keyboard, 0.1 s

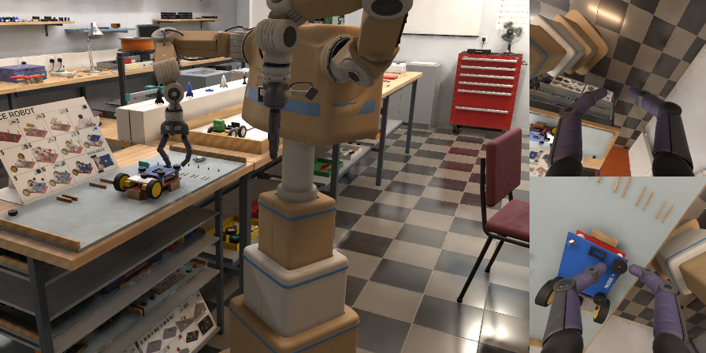R -291 495 1617, -1 100 0, 100 1 -5, 33, tips 0 -25 146, 0 24 146. L 25 287 1044, 0 100 0, -9 0 -100, 31, tips 0 24 146, 0 -23 147. Base. Camera 588, 0 32 95, 100 -2 0

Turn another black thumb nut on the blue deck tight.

R> d1 f2 q6 x1
